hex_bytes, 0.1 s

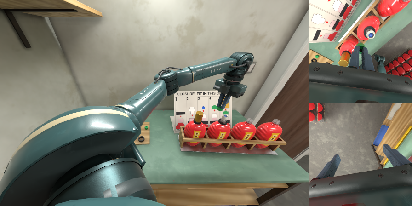R 455 239 -142, 0 100 0, -56 0 83, 110. L 334 285 427, 0 100 -1, 48 0 -88, 9. Base. Head 56 32. Camera 583, 0 54 84, 100 0 0

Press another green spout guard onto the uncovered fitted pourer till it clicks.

80080080080080080000086686B82A7FB7F57B4F09800800800800800
